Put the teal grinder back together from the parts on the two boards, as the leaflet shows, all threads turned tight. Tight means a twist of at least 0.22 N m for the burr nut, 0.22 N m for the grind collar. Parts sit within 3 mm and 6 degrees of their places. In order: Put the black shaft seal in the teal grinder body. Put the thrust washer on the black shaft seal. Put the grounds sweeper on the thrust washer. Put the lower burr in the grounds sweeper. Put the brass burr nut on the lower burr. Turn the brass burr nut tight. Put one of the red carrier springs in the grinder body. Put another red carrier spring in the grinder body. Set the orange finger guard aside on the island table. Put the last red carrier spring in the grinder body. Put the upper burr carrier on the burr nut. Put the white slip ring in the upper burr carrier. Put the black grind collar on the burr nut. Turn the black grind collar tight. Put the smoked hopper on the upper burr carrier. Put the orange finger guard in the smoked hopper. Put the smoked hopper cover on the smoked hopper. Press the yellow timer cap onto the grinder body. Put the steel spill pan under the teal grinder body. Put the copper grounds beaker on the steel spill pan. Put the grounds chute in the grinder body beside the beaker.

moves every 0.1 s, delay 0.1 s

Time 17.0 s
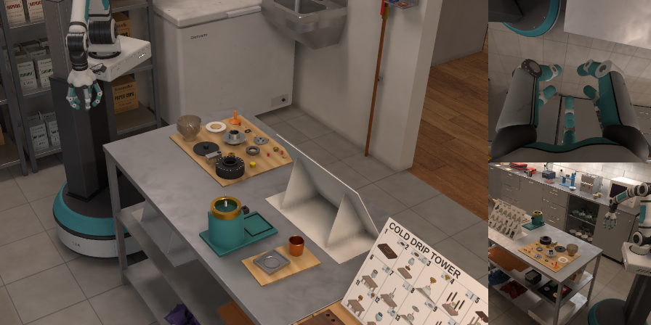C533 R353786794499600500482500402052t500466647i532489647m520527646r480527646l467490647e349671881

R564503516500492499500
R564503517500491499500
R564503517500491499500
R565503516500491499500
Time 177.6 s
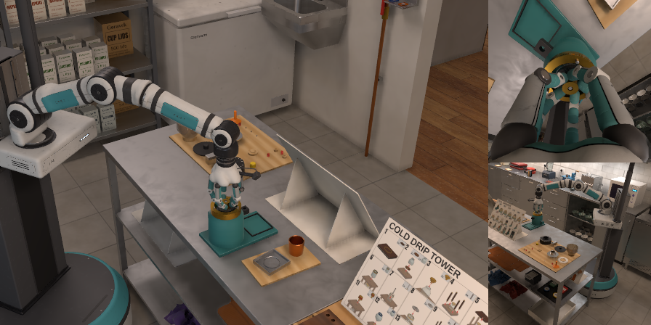C533 R490802656500600500407500463023t500483646i515486646m518510646r497520646l481502646e396717691

Rt500515491i480513485m480484484r508477485l525500484
Rt500503497i495508495m490497494r499490495l509496495
Rt500494500i507504500m497507500r492500500l496492500
Rt500493501i509504501m498509501r490502502l494491501
Rt500493501i510504502m499511502r490502502l495491501
Rt500496501i506503501m500507501r493501501l497494500
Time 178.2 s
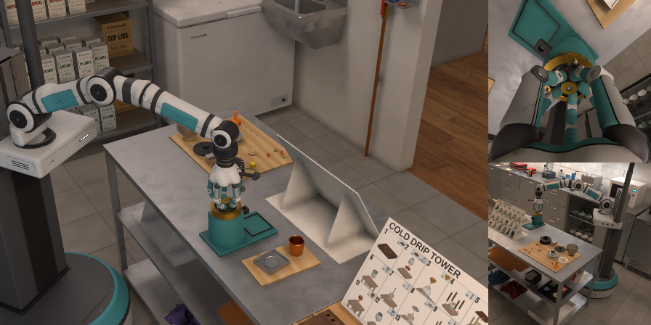C533 R490802655500600500407500463027t500478646i519490646m515515646r491520645l478496646e396717691

Rt500499500i502502500m499503500r497499500l499498500
Rt500501500
Rm500499500l501501500
R499499500500497500500
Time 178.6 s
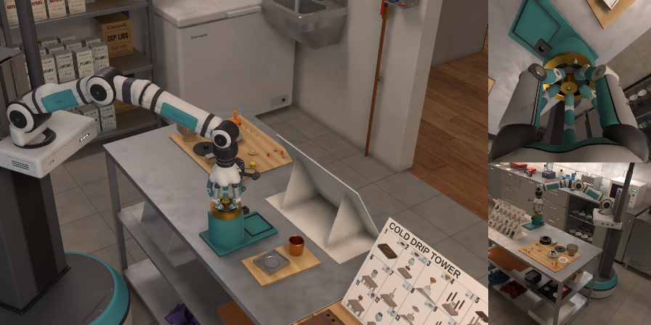C533 R490802656500600500407500463035t500475647i524493646m515521647r485520647l475492647e396717691

R499499500500481500500
R498499500500464500500
R498499500500456500500
R499499499500454499500
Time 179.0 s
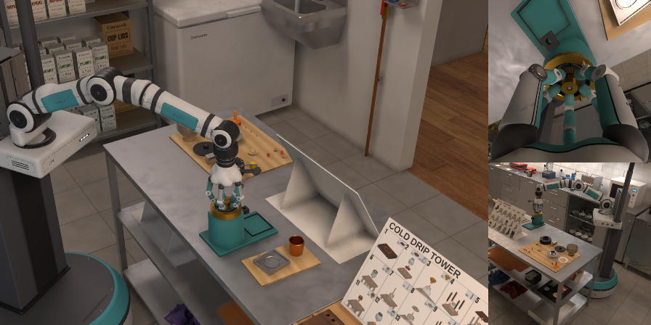C533 R490802656500600500426500432034t500475647i524493646m515520647r485520647l476492646e396717691

R499499499500454499500
R498499499500455500500
R498499500500455500500
R498499500500458500500
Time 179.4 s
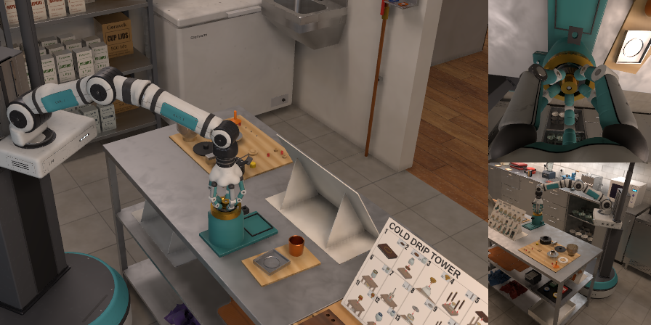C533 R490802656500600500487500401034t500475647i524493646m515520647r485520647l476492646e396717691

R499499500500474500500
R499499500500491500500
hold
Rt500502500i499500500m499498500r501499500l501501500
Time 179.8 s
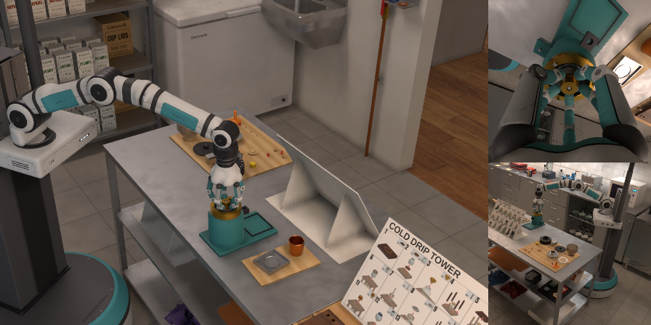C533 R490802656500600500519500402034t500475647i524493646m515520647r485520647l476492646e396717691

Rt500505500i495501500m497496500r503496500l505502500
Rt500509500i492502500m495493500r505493500l508503500
Rt500505500i490503500m497496500r503496500l505501500
Rt500501500i495502500m496495500r504496500l501500500
Rt500506497i495502497m496494496r504494496l507502496
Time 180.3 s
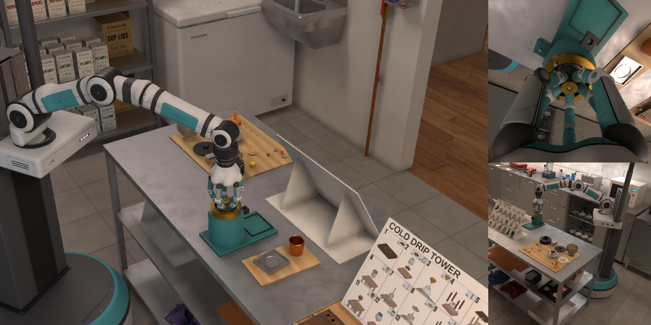C533 R490802656500600500518500402024t500481648i519494647m512516647r488516647l480494647e396717691

Rt500514492i484505489m489485489r511485489l519506489
Rt500519489i478507484m486480484r515480484l525508484
R498499499500502500500t500518490i478507486l524508486
R498498499500515500500r514481486
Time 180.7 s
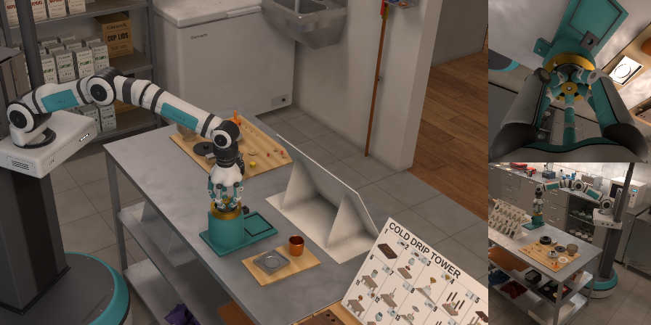C533 R490802656500600500518500402021t500482647i518494646m511515647r489515647l481494647e396717691

R498498499500528500500
R499499499500528500500i477510484m483481484r513478484l525506484
R499499499500522499500t500520488i475513481m479480481r512474481l527505482
R499499499501517499500t500523486i473515479m476479478r512471479l531503479
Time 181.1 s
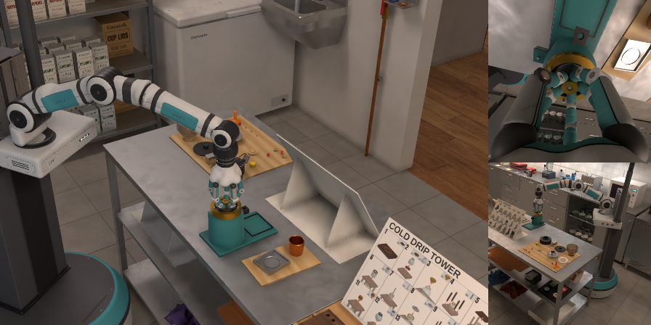C533 R490802656500600500488500401022t500481647i517491647m515512647r492517646l482498647e396717691

R499499499501513500500t500524485i471513478m476477477r515471477l532505477
R499499499500507500500
Rl533503477
hold
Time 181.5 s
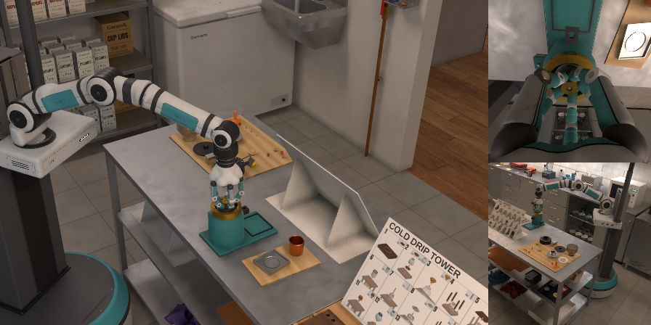C533 R490802656500600500469500405022t500482646i516489646m516511646r493518646l480501646e397717691

hold
R498499499500517500500
R498499499500532500500
R498498499501531499500
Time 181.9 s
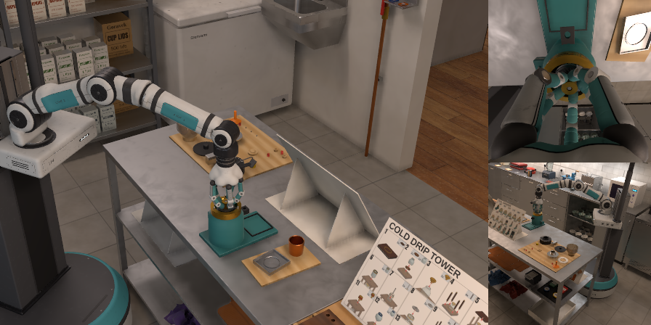C533 R490802656500600500454500411022t500482646i514487646m518509646r496519646l480503646e397717691

R498498499501523499500
R498498499500517500500i475518479l533496478
R498498499500513500500
R498497499500508500500
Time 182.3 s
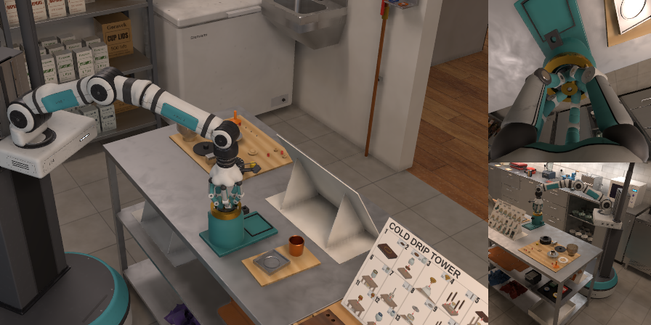C533 R490803656500600500428500430023t500483646i511484645m519504645r500521645l480509645e396717691

hold
R498497499t500522486r507468479l533492479
hold
R498497499500503499500
R498497499500516500500
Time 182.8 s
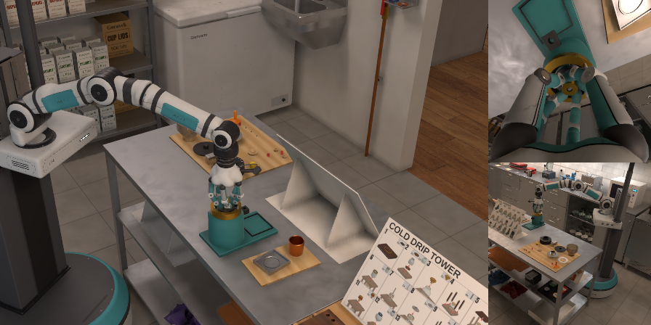C533 R490803656500600500425500433023t500483646i511484644m520504645r501521645l481509645e397717691

R498497499500529500500
R498497499500530500500
R498497498500524500500l531488482
R497497498500517500500m474492484r501468481l526488484
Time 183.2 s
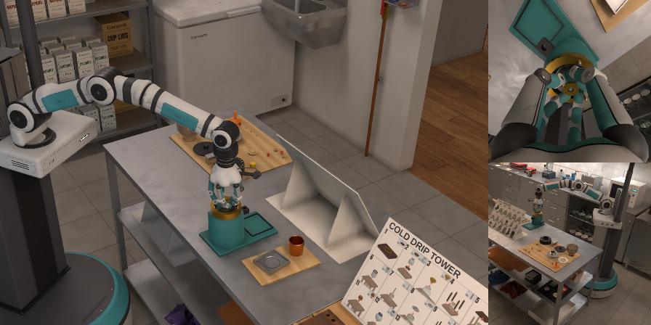C533 R490803656500600500408500461022t500484645i510483644m518498641r506522643l486512641e396717691

R497496498500513500500
R497496497500508501500i479521481m474493485l525487485
Rl525487486
hold
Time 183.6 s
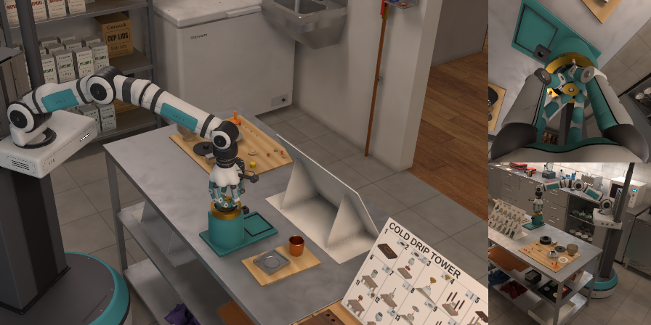C533 R490803656501600501402501478022t500484645i510483644m518496640r509521642l488514640e396716691

Rr499473486l525486486
R497496498499501501500
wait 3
Ri478520481r499474487l525485486
hold
hold
Rm475494486
Rr499475487
hold
Rt500518489i480517483m481491486r500478489l523491486
Rt500508496i491507495m490497496r501492496l510495496
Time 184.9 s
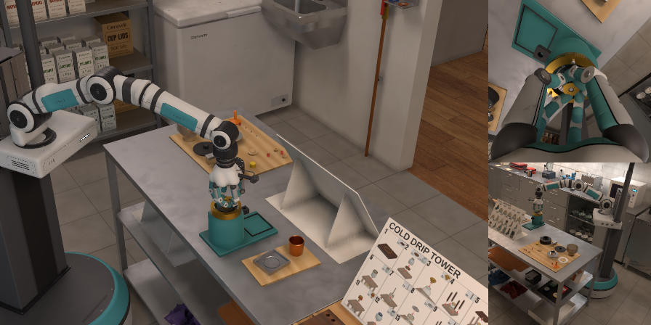C533 R490803656501600501402502479021t500484645i510483644m518496640r509519641l488514640e396716691

Rt500499500i500500501m500501500r499500500l499500500
Ri501500500r499500500
Rt500500499m500502500r499501500l499499500
Rt500501499i499500499m500502500r499501500l500499500
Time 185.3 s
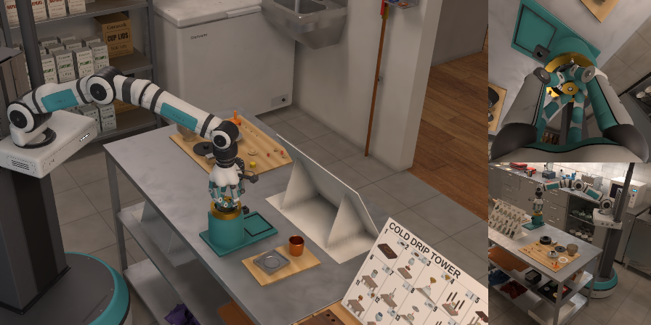C533 R490802656501600501402501480024t500481646i513482645m519496640r508519641l486514641e396716691

Rt500500499i500500499m501503501r498503501l499498500
Rt500495499i505501500m504510502r492505502l493494501
Rt500493500i507504501m504517505r486504504l489484504
Ri507504501m499518505r487503504l487482505
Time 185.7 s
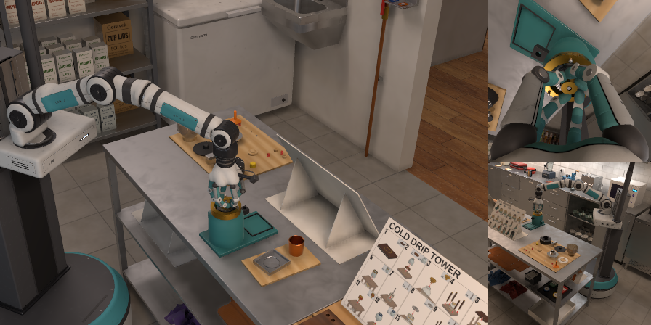C533 R490802656500600500402500480027t500479646i515481645m521499641r506522642l484513641e396717691

Rt500498501i507508501m496514504r488501503l492486504
R499495500m495508502r490498502l499492502
R498489499i503506500m495505501r492497501l500494501
R496481498500499500500t500501500i501503501l503498501
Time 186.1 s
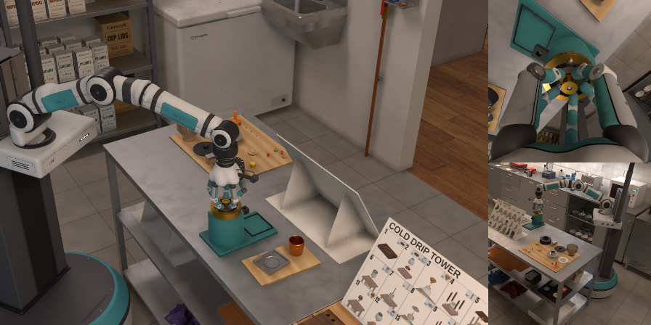C533 R490802656500600500402500480035t500474646i523490646m518518646r490523646l473495646e396717691

R493475497500496501500t500503499i496503499m496498499r501495499l504500499
R482473490499490502500t500501500i501500500m500501500r499500500l500500501
R470475481498483504500i501500500l501500500
R463480471497476506500i502499501m501501501
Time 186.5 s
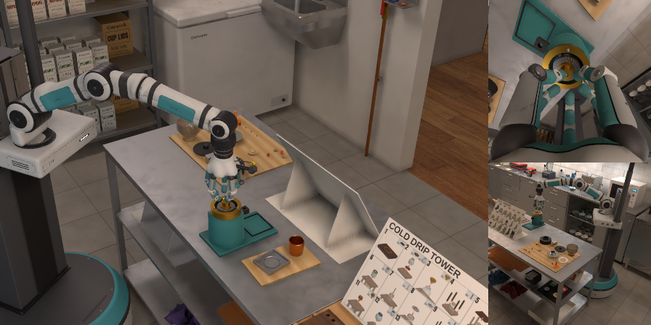C533 R486792654499600499404499472031t500476646i522493646m514519646r487519646l476492646e393711691

R463486464497470507500l501500500
R468491461496468508500
R474494459494467507500
R481497458493467506500
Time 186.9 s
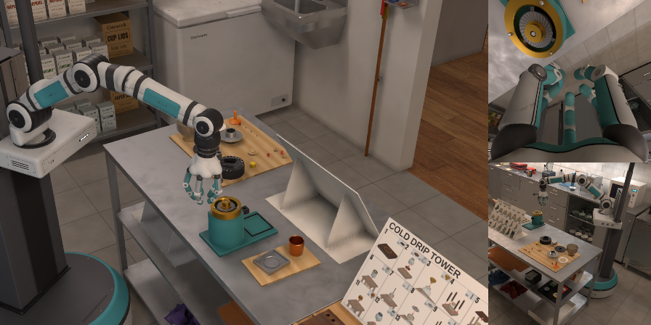C533 R471786639491599492424488436034t500475646i524492647m515520647r485521646l476492646e387704687

R485498457492467505500
R490499454492467504500
R494499452491467503500
R498500451492470502500
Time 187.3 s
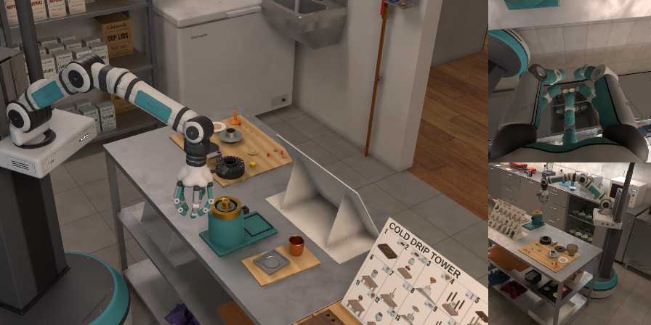C533 R465785619491597476466475410034t500475646i524492647m515520647r485521646l476492646e384703683

R501500453493475501500
R502499459494481500500
R502499467496487499500
R500498478498493499500
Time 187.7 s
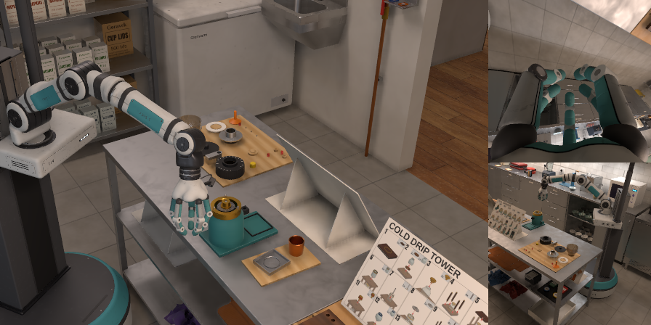C533 R466785599500594465502465406034t500475646i524492647m515520647r485521646l476492646e383707677

R498498487498496499500
R499498494
hold
R499499500
